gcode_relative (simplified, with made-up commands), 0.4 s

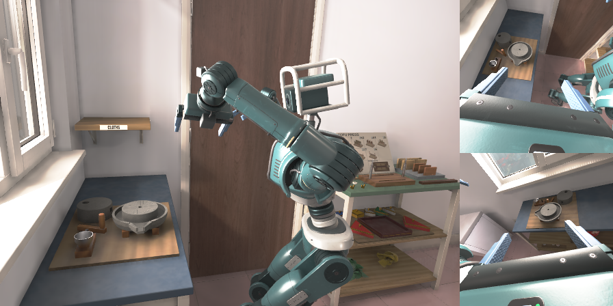R 313 -213 446, 65 60 -46, 61 -77 -16, 110. L 368 328 480, 33 -69 -65, -93 -34 -11, 110. Base. Camera 209 1141 624, 9 -97 -24, -99 -10 4

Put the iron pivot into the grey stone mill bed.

M100 (base) 67.8 -48.9 0.4
